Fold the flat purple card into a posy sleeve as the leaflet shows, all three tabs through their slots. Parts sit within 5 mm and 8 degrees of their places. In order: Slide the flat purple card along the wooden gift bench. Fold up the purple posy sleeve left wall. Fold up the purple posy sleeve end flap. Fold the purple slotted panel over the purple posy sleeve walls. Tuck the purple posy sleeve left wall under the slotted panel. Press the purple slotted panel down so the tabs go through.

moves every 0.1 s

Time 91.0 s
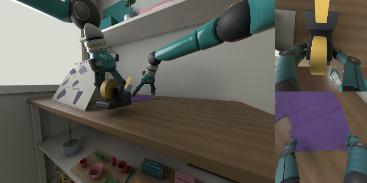C505 R510517403480585549589495545126t500425646i512574647m488574647e567457315 L478508335520591535586500449050t500530645i512463647m488463647e400436284

hold
hold
hold
R501501499
R500509499
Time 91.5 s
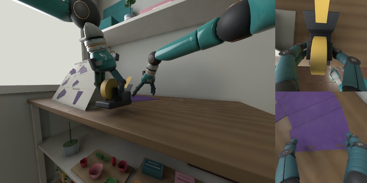C505 R511518403480585549589495545126t500425646i512574647m488574647e567457315 L478508335520591535586500449050t500530645i512463647m488463647e400436284

R500517500
R500519500
R500516500
R500513499
R500514498500500500500
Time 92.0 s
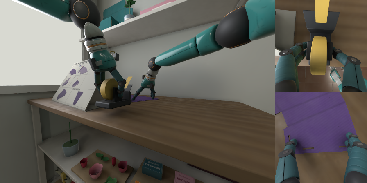C505 R510524403479584550589496545126t500425645i512574647m488575646e567462315 L478508335520591536586500449050t500530645i512463647m488463647e400436285

R501515499
R501515499
Rm500498501
hold
R503514498
R510513496498499499500m500497501
R519511492498498499500
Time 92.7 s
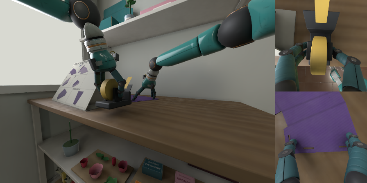C505 R512524402478584550589496546126t500422644i512574647m488577645e569461315 L478508335520591535586500449050t500530645i512463647m488463647e400436284

R531510487499497499500t500502501m500496502
R539509483499496499500t500504502
R544509481498496499500t500505502m500496502
R545509481498496500500
R544509480498495500500t500506503
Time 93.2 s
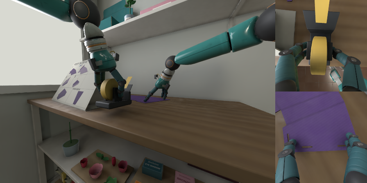C505 R531524394475584548585495553126t500423644i512574647m488574647e589459309 L478508335521591535586500449050t500530645i512463647m488463647e400436284

R542510478498494499500t500506502
R539509473498494499500m500496501
R537509469498493499500t500507502
R536509467499492499500t500507503
R533509468499492499500
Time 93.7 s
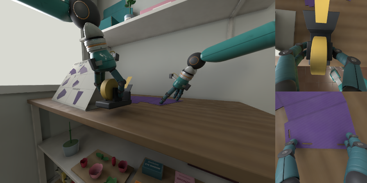C505 R549524380468584545578496563126t500425645i512574647m488573647e609458297 L478508335521591535586500449050t500530645i512463647m488463647e400436284

R522510478498495498500
Rm500498501
hold
hold
R504510497498499497500
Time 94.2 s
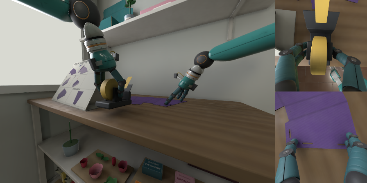C505 R551524377467584543576496565126t500426646i512574647m488574646e614458293 L478508335520591535586500449050t500530645i512463647m488463647e400436284

R505509497494499494500t500503501
R505509497489499490500
R507509497486499488500
R509509496485499487500t500503501
R512509494485498487500
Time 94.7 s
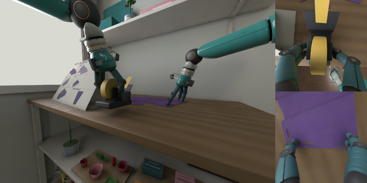C505 R553524376481595525574497567126t500426646i512574647m488573647e606457299 L478508335520591535586500449050t500530645i512463647m488463647e400436284

R515508492485497488500t500503501
R521507486486496488500t500502501
R525505480488494489500
R527502473491492492500
R527499469495491495500
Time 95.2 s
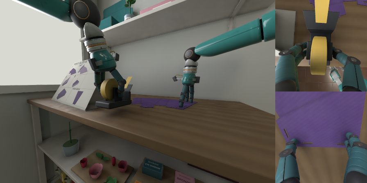C505 R565524367496600504566499575126t500426646i512574647m488573647e603455301 L478508335520591535586500449050t500530645i512463647m488463647e400436284

R526496467498490497500m500499501
R525494466499490499500t500501500
R525496465499490500500t500499500m500501500
R527500465500490500500t500498499m500501499
R529503464500489500500t500498499m500501499
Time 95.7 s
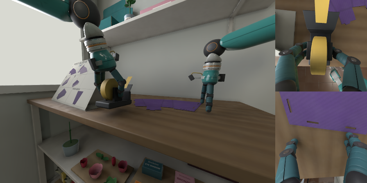C505 R579523348497600503551499586126t500426646i512574647m488573647e619453286 L478508335520591535586500449050t500530645i512463647m488463647e400436284

R530505463500490500500
R529505463500490500500
R529505464499490500500
R529506464499490500500
R528507464500490499500
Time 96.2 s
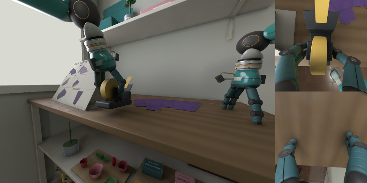C505 R594525329496600502534499594126t500423645i512574646m488575646e631450266 L478508335521591535586500449050t500530645i512463647m488463647e400436284

R521504466500491499500
R512500470499492499500
R503498478500494500500m500498501
R499499485500496500500t500502501
R498500492
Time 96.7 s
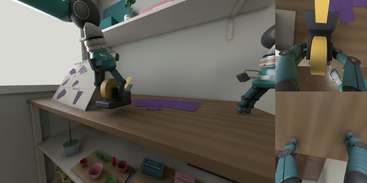C505 R598524317497600501523500597126t500425646i512574646m488574646e634448252 L478508335520591535586500449050t500530645i512463647m488463647e400436284

R499501498500499500500
hold
hold
R497491504500502500500
R492481511500505500500
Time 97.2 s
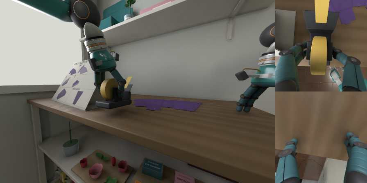C505 R597522319496600501524500597126t500426646i512574646m488574647e634448253 L478508335520591535586500449050t500530645i512463647m488463647e400436284

R483479524500509499500t500499500
R476482535500513499500
R471488541500516499500
R470493542500517500500
R469496541500517500500e475504546
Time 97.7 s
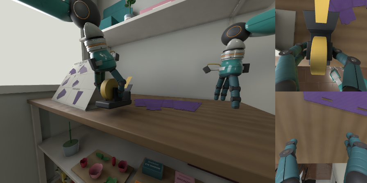C505 R583515339498600501549501587126t500425646i512574646m488574647e627451273 L478508335520591535586500449050t500530645i512463647m488463647e400436284

R469497540500517499500
R469499540500516499500
R468501540500515500500
R467503540500515500500
R467504539500514499500
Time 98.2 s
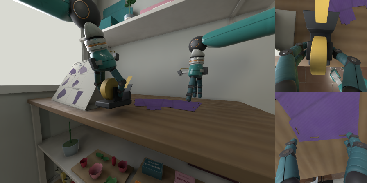C505 R565516361499600500572501569126t500425646i512574646m488574647e609454296 L478508335520591535586500449050t500530645i512463647m488463647e400436284

R466506539501511499500e455505533
R467509538501509499500
R473510531501506500500
R482510522501503500500
R491506511501501500500
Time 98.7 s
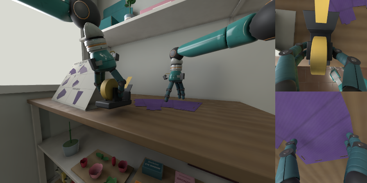C505 R551521377500600500580500560126t500425646i512574646m488574647e586458310 L478508335520591535586500449050t500530645i512463647m488463647e400436284

hold
hold
R501499499
R501500500
R500505500
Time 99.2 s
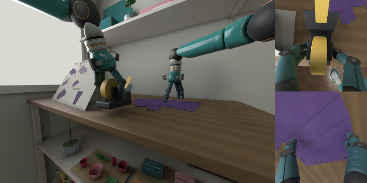C505 R551521378500600500580499560126t500425646i512574646m488574647e585459310 L478508335520591535586500449050t500530645i512463647m488463647e400436284

R500510499
R500510499
R500507500
R500505499
R500506499t500501500m500501500
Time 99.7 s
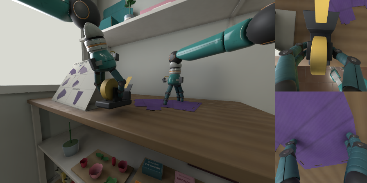C505 R551524378500600501580499560126t500424645i512575646m488574646e585461311 L478508335520591535586500449050t500530645i512463647m488463647e400436284

hold
hold
R505506491499498500500m500499500
R509507480499496500500
R515507468500493500500t500501500i500498501
R518507459499491500500e540493479
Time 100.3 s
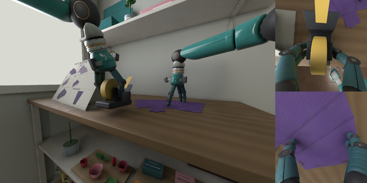C505 R554525371500600502577499564126t500424645i512575646m488575646e594460307 L478508335520591535586500449050t500530645i512463647m488463647e400436284

R520507455499491499500i500497501e539491475
R520507454499490499500t500502501m500498501
R521508454499490499500
R521508454499490499500m500498501
R521508454498490499500t500503502i500497501
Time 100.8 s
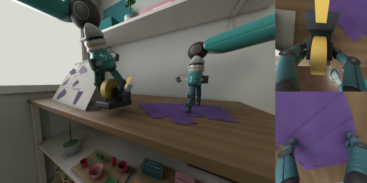C505 R563525349499600502565499576126t500424645i512574646m488574646e613456292 L478508335520591535586500449050t500530645i512463647m488463647e400436284

R521508454498490498500m500498501
R521508454499490498500t500503502
R521509455499490499500
R518509462499491499500t500504502
R514509471499493498500i500497502
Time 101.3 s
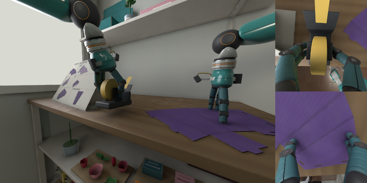C505 R572524328499600501552500586126t500424645i512574646m488575646e626452276 L478508335521591535586500449050t500530645i512463647m488463647e400436284

R508509483m500498502
R504509491
Rt500504501
Rm500496501
R503508496 L502494500
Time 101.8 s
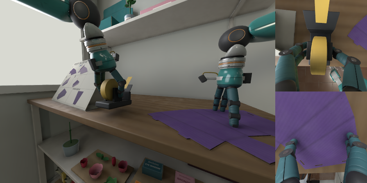C505 R573524325499600501550500587126t500425646i512575646m488576647e627452273 L478508335520591535586500449050t500530645i512463647m488463647e400436284

R501501497i500495502 L508495502502500499500
R499493499m500495501 L517495505
R500484500501498500500i500495501 L528494510503500499500e524498513
R503477499501496501500t500499500i500499500m500500499 L536494514504500498500e531499516
R507472496500491501500t500497499i500503498m500503499 L540494516504500498500e535501517
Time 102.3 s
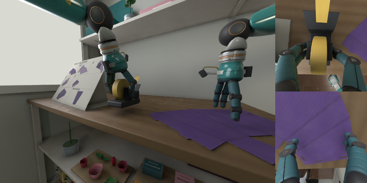C505 R573518324500600501547500588126t500428646i512570648m488571647e627451272 L489508340522590538586500449050t500530645i512463647m488463647e409436290

R509470495501487502500 L539495517503500498500e536501515
R510474495501485502500i500503499 L538494518e537501513
R510479495501484502500 L538494518502500499500e537504512
R509483496501484503500 L539494519e539506511
R508485495501485503500 L538495519e540507509
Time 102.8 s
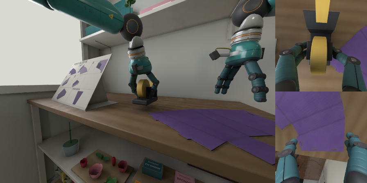C505 R578506323495600501521500598126t500425645i512574647m488574646e630448264 L510508350523588541586500449050t500530645i512463647m488463647e430439298

R508486496501485503500 L537496519e541510508
R508487496502484502500 L537496520e540509504
R508489496502484502500 L537499520
R508490496502484503500 L535502519
R508490496502485503500 L524504514
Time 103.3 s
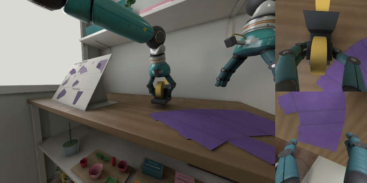C505 R582499321489599502492497600126t500425645i512574647m488574646e632446258 L531511361524588540586500449050t500530645i512463647m488463647e453447300

R507491496502485502500 L512503508
R505492496502488502500 L503502503
R504494497502492501500 L500501500
R502497498501496500500 L499500499
R500499499500498500500 L499499499
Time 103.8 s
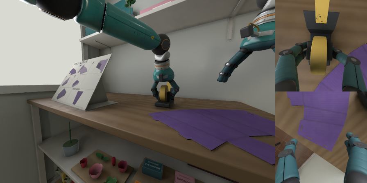C505 R585496320486599503473494596126t500425645i512574647m488574646e633446254 L534515364524588541586500450050t500530645i512463647m488463647e458452300

L499499499
R500500499 L499498499
hold
hold
L498498499
hold
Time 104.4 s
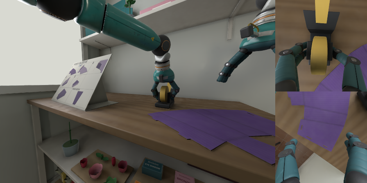C505 R585496320486599502473494596126t500425645i512574647m488574646e633446255 L535516364524588541586501449050t500530645i512464647m488464647e458452300

hold
hold
hold
R499500500
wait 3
L498503500t500479493i500520497m500521497
Lt500490500i500508501m500508501
Lt500514506i500486504m500485504
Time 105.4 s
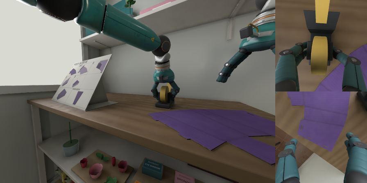C505 R585496320486599502473494596126t500425645i512574647m488574646e633446255 L535516364524588542586501449051t500532645i512464647m488464647e458452301

R500500500 L499503500499500500500t500538502i500467501m500471502
L499504500t500539499i500470499m500468499
Li500479497m500478497
Lt500513497i500488497m500486497
Lt500507498i500492498
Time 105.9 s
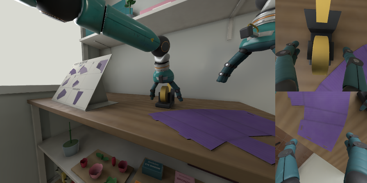C505 R585496320486599502473494596126t500425645i512574647m488574646e633446255 L534516364524588541586500449124t500572647i512431648m488430648e458452301

hold
L499495499
L498483497
L496471494
L493463490t500499500
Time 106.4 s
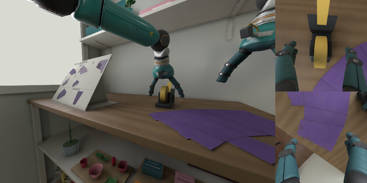C505 R585496320486599502473494596126t500425645i512574647m488574646e633446255 L533510363524588541586500449126t500576646i512426647m488426647e456448300

L487462486498499500500
L480468483495496500500
L475478481492492499500
L474487482490490499500
L475492483489489499500e482488496
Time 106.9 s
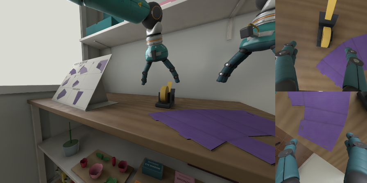C505 R585496320486599502473494596126t500425645i512574647m488574646e633446255 L523495354521591535591494459126t500575646i512426647m488426647e444438298

L476494483489488500500
L476495484489488501500
L476496484489488501500
L476497485489488501500
L476497485489488501500
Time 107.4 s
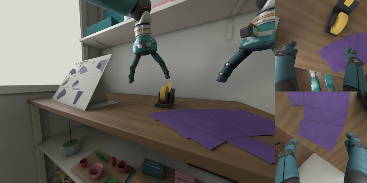C505 R585496320486599502473494596126t500425645i512574647m488574646e633446255 L509493345515597520598489482126t500575646i512426647m488426647e436433296

L479497486490489501500
L483498489492491502500
L488499493495494501500
hold
hold
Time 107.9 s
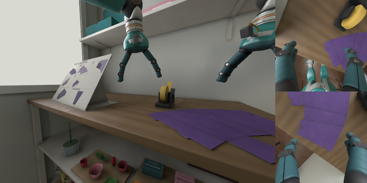C505 R585496320486599502473494596126t500425645i512574647m488574646e633446255 L501492339512599510599488497126t500575646i512426647m488426647e430433295

L500500500500500501500
hold
hold
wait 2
L500501500
hold
